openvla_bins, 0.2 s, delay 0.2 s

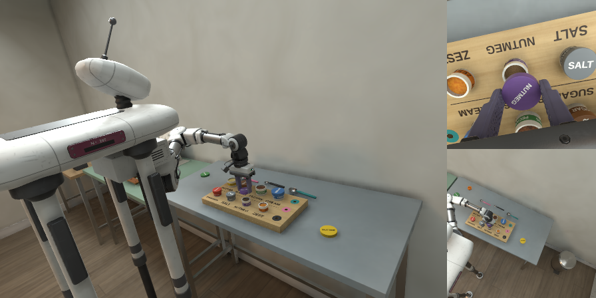R 96 182 1158, 16 94 31, -73 -10 68, 46. Base. Camera 649, -16 -94 -31

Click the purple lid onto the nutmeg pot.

128 128 128 128 128 128 81 128 128 128
